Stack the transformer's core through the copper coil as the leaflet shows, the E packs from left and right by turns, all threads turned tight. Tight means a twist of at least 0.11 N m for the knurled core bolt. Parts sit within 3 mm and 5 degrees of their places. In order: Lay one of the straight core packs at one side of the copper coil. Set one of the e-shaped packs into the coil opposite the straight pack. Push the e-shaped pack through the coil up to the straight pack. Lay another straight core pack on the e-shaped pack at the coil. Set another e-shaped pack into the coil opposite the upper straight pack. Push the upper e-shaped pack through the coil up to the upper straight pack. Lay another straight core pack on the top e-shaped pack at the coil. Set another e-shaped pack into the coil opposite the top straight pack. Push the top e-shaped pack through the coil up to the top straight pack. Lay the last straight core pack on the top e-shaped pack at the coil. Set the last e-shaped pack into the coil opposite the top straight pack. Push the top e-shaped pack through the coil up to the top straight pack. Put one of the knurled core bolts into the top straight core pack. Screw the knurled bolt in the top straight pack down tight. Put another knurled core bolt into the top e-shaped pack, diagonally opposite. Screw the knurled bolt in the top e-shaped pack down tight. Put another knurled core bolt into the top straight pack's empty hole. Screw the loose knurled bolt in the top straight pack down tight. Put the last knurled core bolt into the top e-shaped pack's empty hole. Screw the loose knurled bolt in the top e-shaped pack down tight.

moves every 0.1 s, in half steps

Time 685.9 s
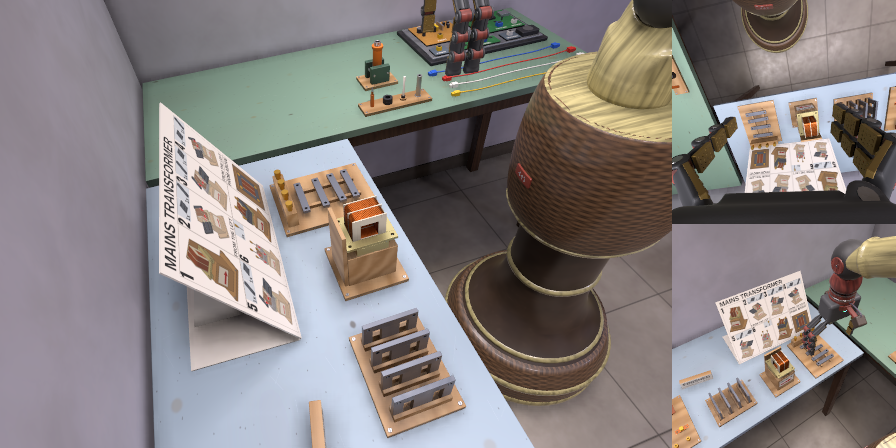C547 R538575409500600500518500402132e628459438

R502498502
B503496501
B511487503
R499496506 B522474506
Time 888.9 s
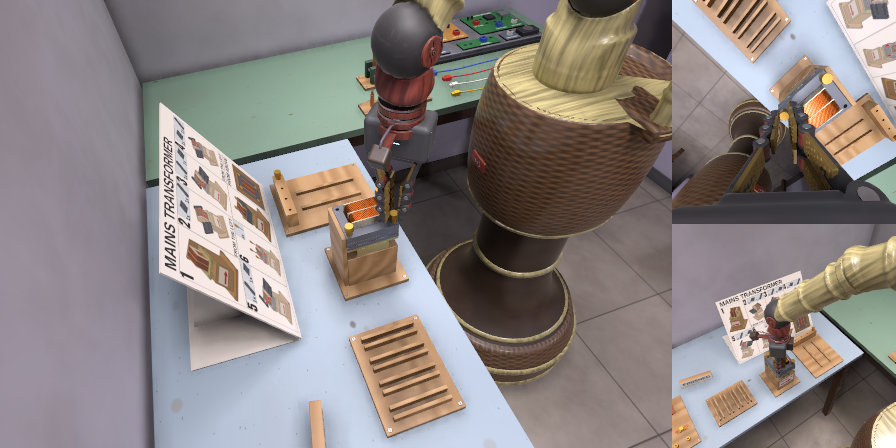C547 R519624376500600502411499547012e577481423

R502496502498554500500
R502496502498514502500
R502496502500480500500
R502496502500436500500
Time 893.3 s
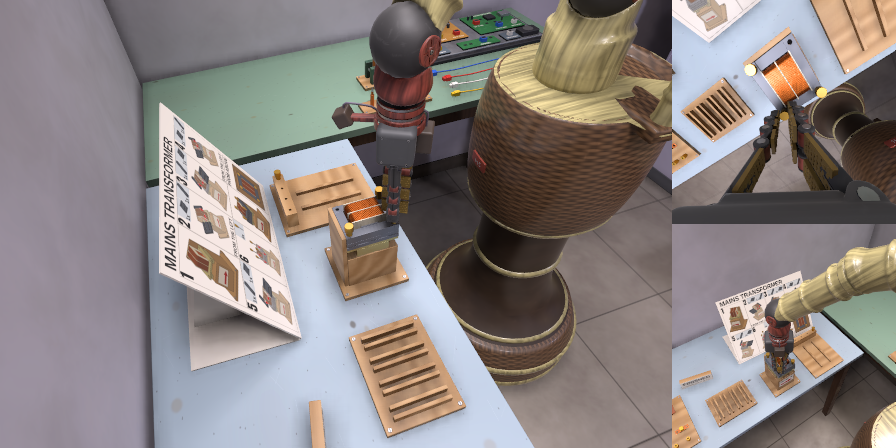C547 R519624376500600501534499594012e577482424

R502498502500622500500
R502498500500620500500
R504498501500620502500
R504498501500620502500
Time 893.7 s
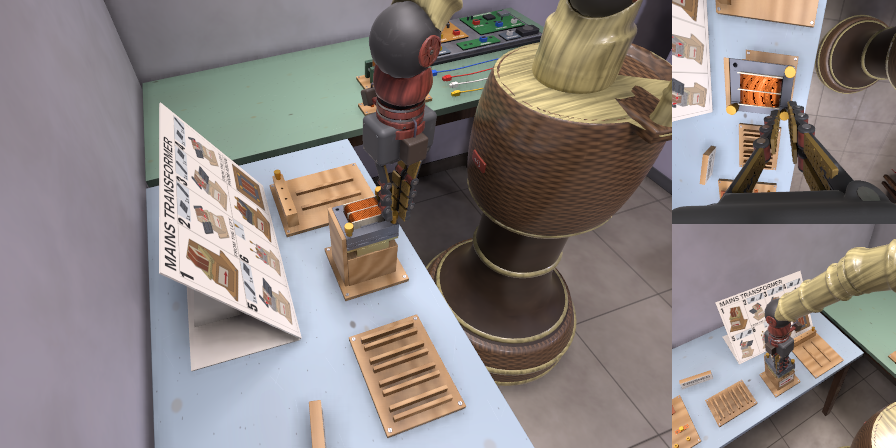C547 R519624376500600501593500537012e577482424

R504498501498622502500
R504498503498622500500
R502498502498622500500
R504498503500622500500
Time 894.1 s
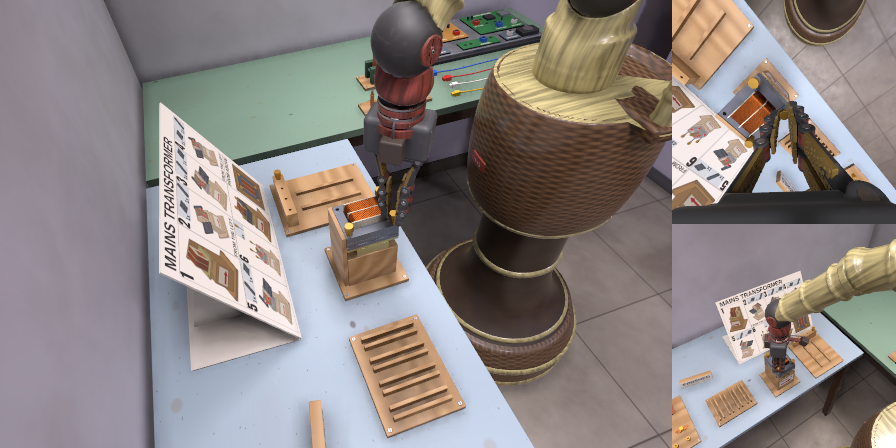C547 R519624376499600501589501454012e578482424

R504498503498622500500
R504498503498620500500
R504498501498620500500
R504498501498620500500
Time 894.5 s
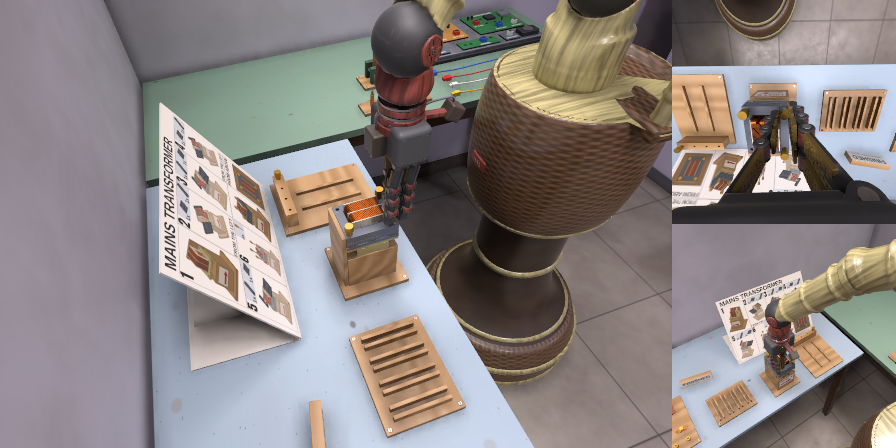C547 R519624376499600501524501403012e578482424

R504498501498622500500
R504498501498622500500
R504498501498620500500
R504498499498620500500
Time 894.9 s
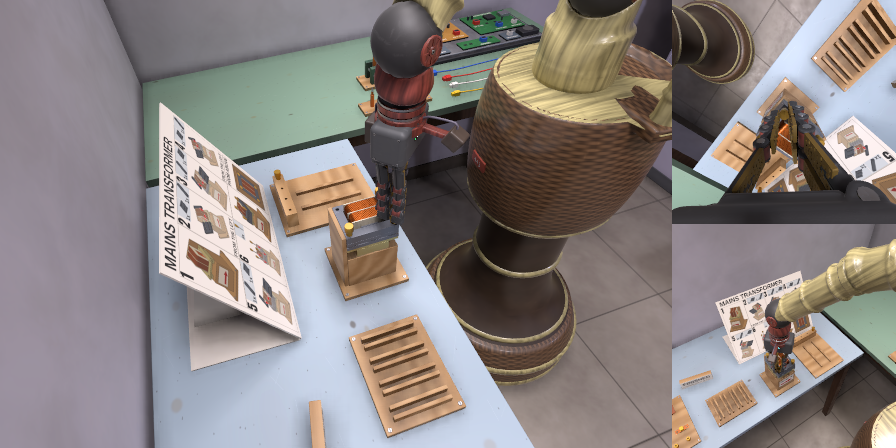C547 R519624376500600501443501418012e577482424

R502498498498622500500
R502498498498622500500
R502498500498618500500
R502498500500596502500
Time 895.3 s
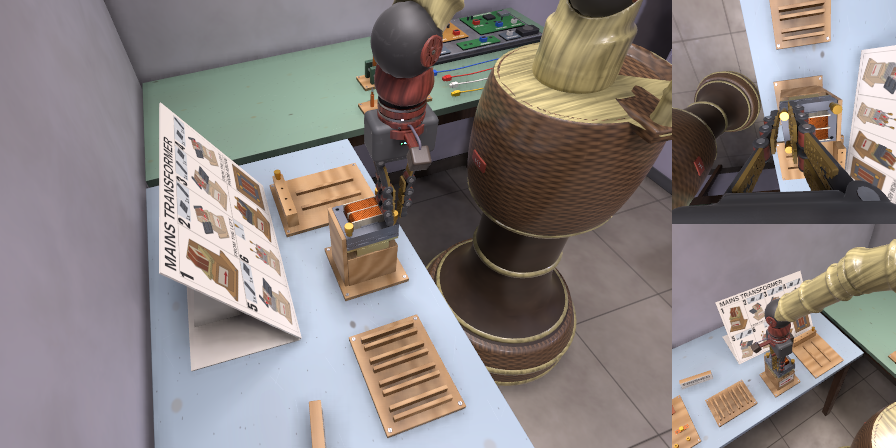C547 R519624376500600501401500486013e577482424

R502498500500570500500
R502498500498538500500
R502498500498516500500
hold
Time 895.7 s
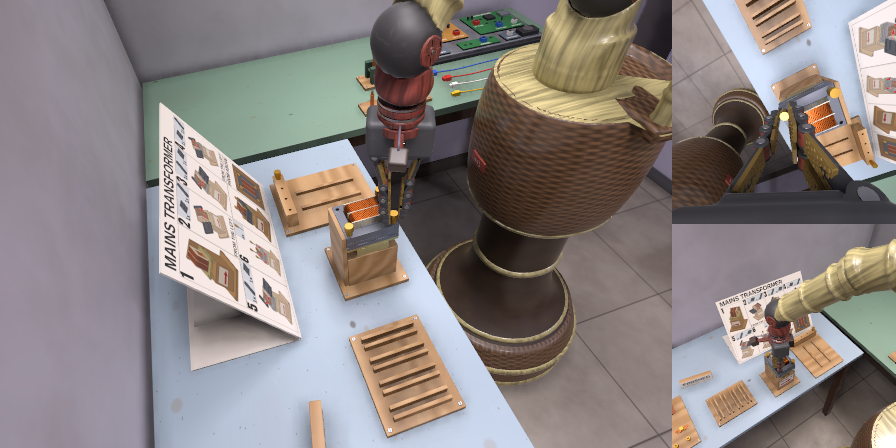C547 R519624376500600501401500510012e577482424

hold
R502498502500520500500
R502498502500538500500
R502498502498532500500
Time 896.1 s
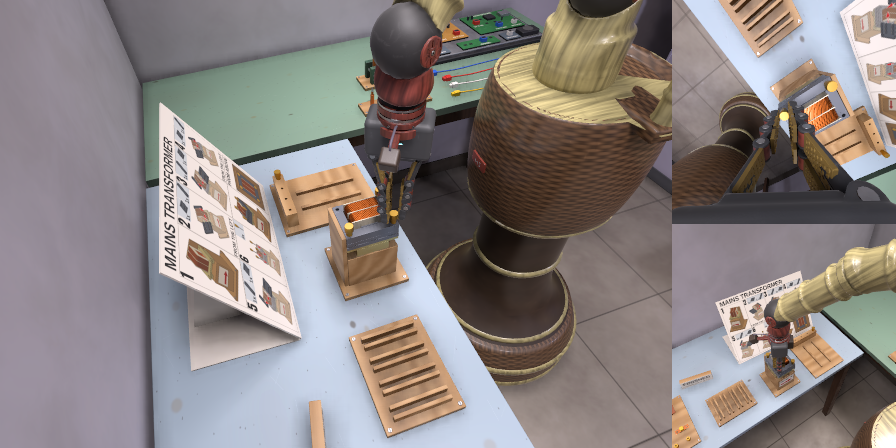C547 R519624376500600502403500526012e577482424

hold
hold
R502498500500522502500
R502498500500538502500
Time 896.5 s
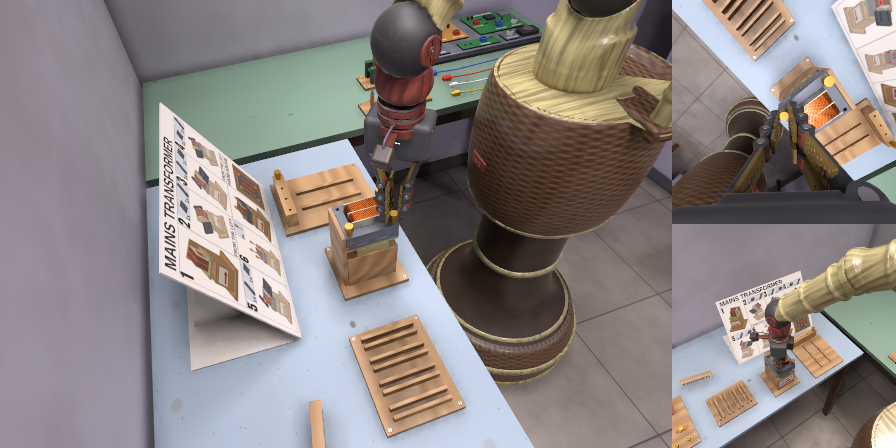C547 R519624376500600501407499537012e577482424

R502498500500532500500
hold
Re500510502
hold
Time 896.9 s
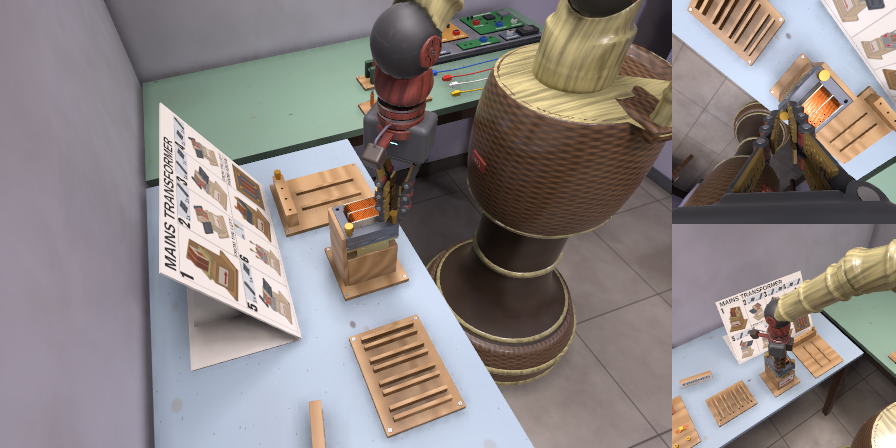C547 R519624376500600501411500546012e577482424

hold
R502498502500520500500
R502498502500536500500
R502498502498528500500
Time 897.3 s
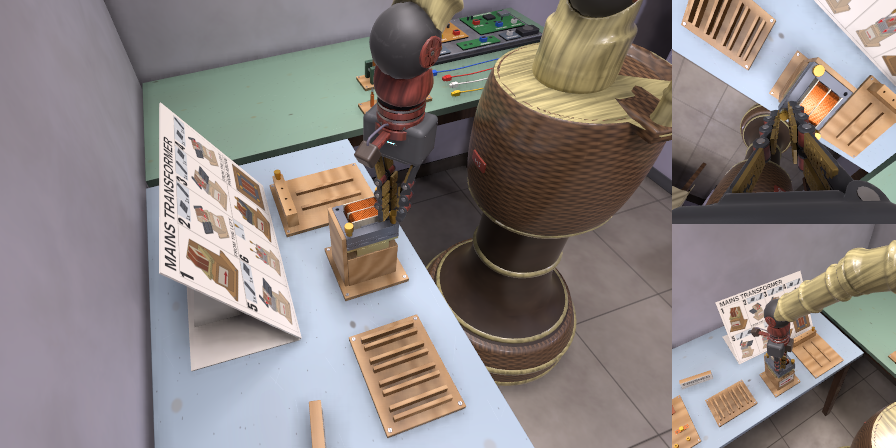C547 R519624376500600502419499559012e577482424

R502498502498512502500
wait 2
R502498500500500500510
R502498500500500500509
hold
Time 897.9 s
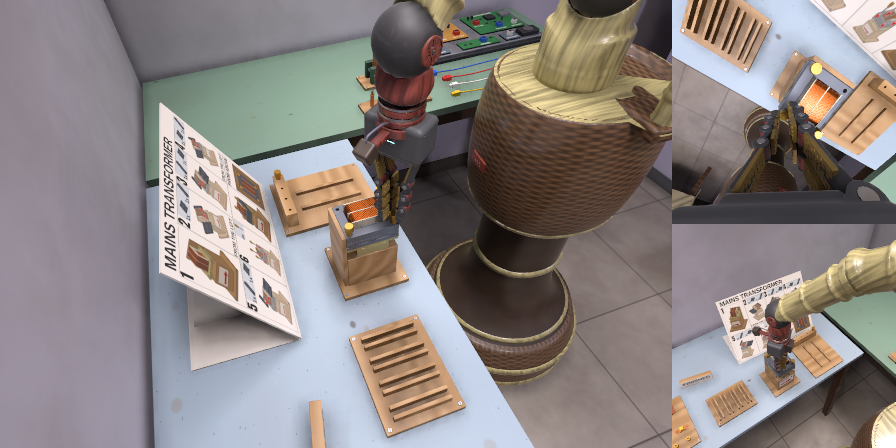C547 R519624376500600501421499561012e578482424

hold
hold
hold
R499498504500492500500
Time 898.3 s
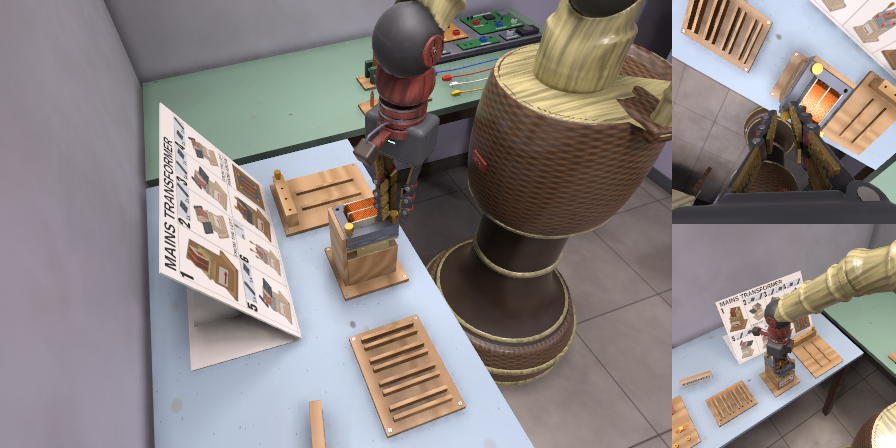C547 R519624375500600501420499561021e578482424

R499496504500454500500
R500494502500412498500
R502494502500388498500
R502494502500384500500
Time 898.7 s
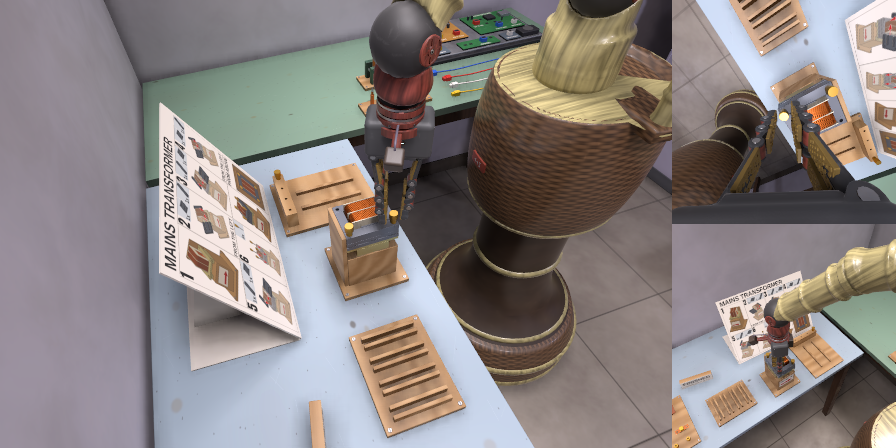C547 R519624375500600501400500504021e578482424

R503498505500384500500
R503500505500386500500
R502500502500396500500
R500498502500412500479
